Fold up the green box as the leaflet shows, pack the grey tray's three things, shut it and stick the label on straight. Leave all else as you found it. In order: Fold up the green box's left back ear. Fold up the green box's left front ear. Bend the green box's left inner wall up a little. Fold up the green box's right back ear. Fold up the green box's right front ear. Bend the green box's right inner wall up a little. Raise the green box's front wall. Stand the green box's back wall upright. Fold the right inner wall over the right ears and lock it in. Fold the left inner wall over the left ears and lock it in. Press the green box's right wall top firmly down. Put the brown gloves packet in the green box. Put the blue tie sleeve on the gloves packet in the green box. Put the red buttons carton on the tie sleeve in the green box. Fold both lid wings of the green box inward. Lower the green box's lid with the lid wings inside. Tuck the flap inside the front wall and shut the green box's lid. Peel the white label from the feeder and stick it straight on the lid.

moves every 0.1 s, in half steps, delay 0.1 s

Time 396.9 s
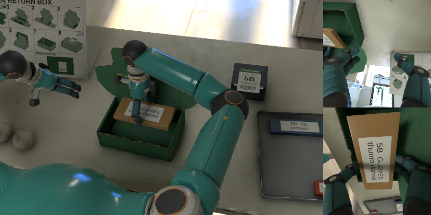C549 R471736452500600499532501595078t500451646i512546646m488546646e532687407 L411718462529586543408512537080t500549646i512452647m488452647e324686418

hold
hold
hold
R502532501
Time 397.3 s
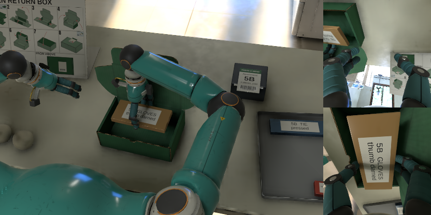C549 R470739452500600500532500595078t500451646i512546646m488546646e530689408 L411718462529586543408512537080t500549646i512452647m488452647e324686418

R503564499
R503576499
R503570499
R503554499
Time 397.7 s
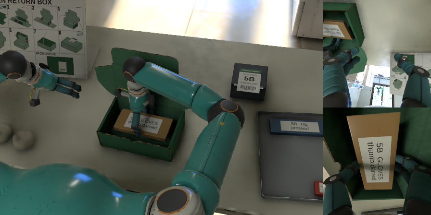C549 R470752452500600499532501595078t500451646i512546646m488546646e530696407 L411718462529586543408512537080t500549646i512452647m488452647e324686418

R500536500
R500528500
R500526500
R500516500
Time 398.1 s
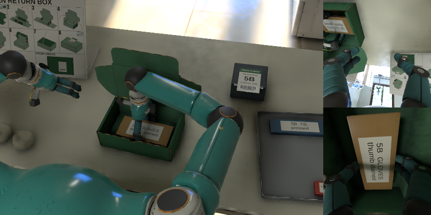C549 R470760452500600500532500595078t500451646i512546646m488546646e530701406 L411718462529586543408512537080t500549646i512452647m488452647e324686418

hold
R500504500501500498500
hold
Rt500514500i500489500m500488500
Rt500505500i500496500m500496500
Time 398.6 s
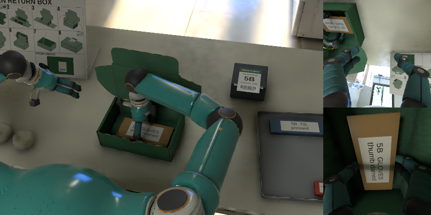C549 R470761452500600499532501595078t500451646i512546646m488546646e529702406 L411718462529586543408512537080t500549646i512452647m488452647e324686418

Rt500499500i500501500m500501500
Rt500498500i500502500m500502500
Rt500497500i500503500m500503500
Rt500496500i500504500m500504500
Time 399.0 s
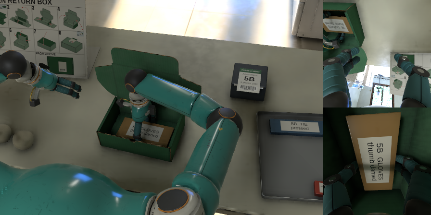C549 R470761452500600500532500595083t500448645i512548647m488548646e529702406 L411718462529586543408513537080t500549646i512452647m488452647e324686418

Rt500495500i500506500m500506500
Rt500498500
Ri500503500m500503500
hold
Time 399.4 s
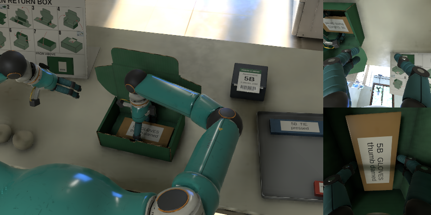C549 R470762452500600500532500595092t500445646i512554647m488554647e529702406 L411718462529586543408513537080t500549646i512452647m488452647e324686418

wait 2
R500468500e504476505
R500436500
R501418498
R506412497t500506500i500496500m500496500
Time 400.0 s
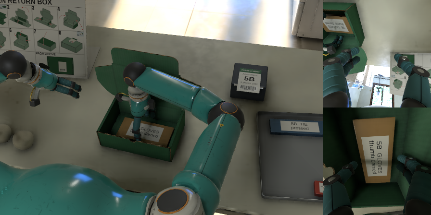C549 R470752452500600500532500595092t500445646i512554647m488554647e530697407 L411718462529586543408513537080t500549646i512452647m488452647e324686419

R515406494i500490500m500489500
R528408491i500490500m500495500
R563438478i500495500m500495500
R598474465i500497500m500496500e582482452 L500500500
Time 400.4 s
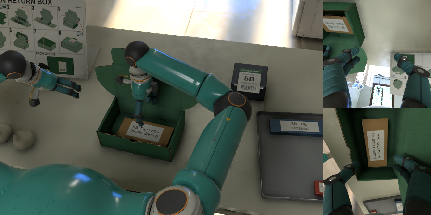C549 R475732450500600501531499595079t500450646i512546647m488547647e534688406 L411718462529586543408513537080t500549646i512452647m488452647e324686418

R618492458t500501500e594490436
R623496457t500503500e593492424
R624500455497500501500t500504500m500499500e588492417
R626498456i500497500m500497500
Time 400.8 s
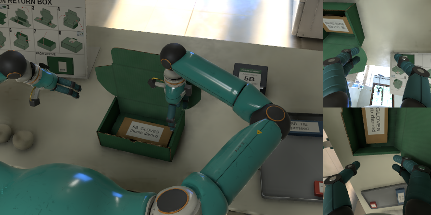C549 R502731441500600501532499595075t500452646i512544647m488544647e553685393 L411718462529586543408513537080t500549646i512452647m488452647e324686418

R625498462t500509500i500492500m500493500
R625498474498498499500t500501500i500498500m500498500
R626504488498494499500i500502500m500502500
R628508505500492500500t500497500
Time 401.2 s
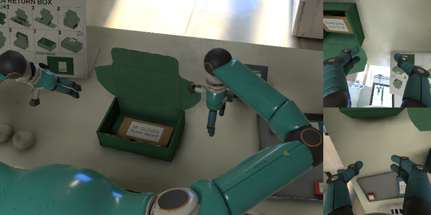C549 R530730434500600500530500595065t500457646i512540647m488540647e569682373 L411718462529586543408513537080t500549646i512452647m488452647e324686418

R629510520500492500500t500499500
R629510527498490499500e505494487
R629510531499488497500
R628510533501488498500
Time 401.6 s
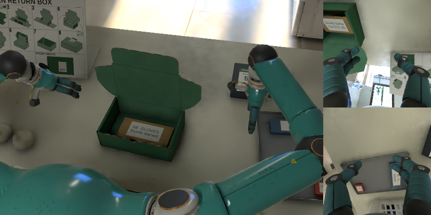C549 R559732439499600499523501597071t500455646i512543647m488543647e573681366 L411718462529586543408512537080t500549646i512452647m488452647e324686418

R626512532501490498500
R620510531501490498500
R594508525501492498500
R564504517501494498500
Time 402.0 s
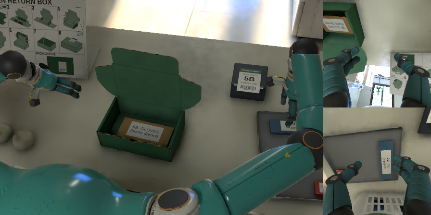C549 R586735446499600499516501599071t500455646i512543647m488543647e570683372 L411718462529586543408512537080t500549646i512452647m488452647e324686418

R549502514502494497500
R547502515
R548504516501496498500
R535504511
